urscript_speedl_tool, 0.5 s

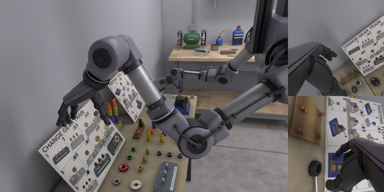R 27 696 1422, -41 75 53, -85 -10 -52, 33, tips 15 14 124, 23 79 125, 5 44 74, -11 40 66, -27 38 59. L -186 322 515, 0 100 0, 96 0 -28, 96, tips 15 12 123, 26 -105 124, 5 -106 125, -16 -106 122, -40 -102 103. Base. Camera 759, -4 45 89, 100 8 0

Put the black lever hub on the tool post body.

speedl(in_tool([0.010, -0.002, 0.013, 0.00, 0.00, 0.00]), a=5) # right
rq_move(168) # right
set_thumb([0.000, 0.000, 0.000]) # right
set_index([0.000, 0.000, 0.000]) # right
set_middle([0.000, 0.000, 0.000]) # right
set_ring([0.000, 0.000, 0.000]) # right
set_little([0.000, 0.000, 0.000]) # right
speedl(in_tool([0.000, 0.000, 0.000, 0.00, 0.00, 0.00]), a=5) # left
rq_move(0) # left
set_thumb([0.000, 0.000, 0.000]) # left
set_index([0.000, 0.000, 0.000]) # left
set_middle([0.000, 0.000, 0.000]) # left
set_ring([0.000, 0.000, 0.000]) # left
set_little([0.000, 0.000, 0.000]) # left
set_base([0.000, 0.000, 0.000])
